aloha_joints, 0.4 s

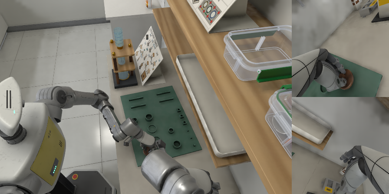R joints 93 58 -47 87 -107 96 -135, 658 -171 529, 0 0 -100, 100 0 0, 104, tips 9 -10 133, 25 112 135, 7 113 135, -11 113 131. L joints 19 39 -46 125 14 -78 48, 532 162 56, 0 0 -100, -97 26 0, 11, tips 16 -37 134, 26 -63 135, 7 -65 136, -11 -44 67. Torso joints 796. Base. Camera 510 -342 1200, 1 62 -78, 100 -1 0
[0.325, 0.685, -0.803, 2.184, 0.248, -1.362, 0.836, 0.11, 0.016, -0.037, 0.134, 0.026, -0.063, 0.135, 0.007, -0.065, 0.136, -0.011, -0.044, 0.067, 1.614, 1.013, -0.828, 1.517, -1.859, 1.684, -2.355, 1.00, 0.009, -0.010, 0.133, 0.025, 0.112, 0.135, 0.007, 0.113, 0.135, -0.011, 0.113, 0.131, 0.796, 0.000, 0.000, 0.000]

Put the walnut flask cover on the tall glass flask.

[0.344, 0.691, -0.788, 2.216, 0.275, -1.403, 0.839, 0.00, 0.017, -0.045, 0.131, 0.025, -0.060, 0.134, 0.006, -0.060, 0.133, -0.011, -0.045, 0.062, 1.615, 1.013, -0.828, 1.517, -1.859, 1.684, -2.355, 1.00, 0.009, -0.010, 0.133, 0.025, 0.112, 0.135, 0.007, 0.113, 0.135, -0.011, 0.113, 0.131, 0.796, 0.000, 0.000, 0.000]
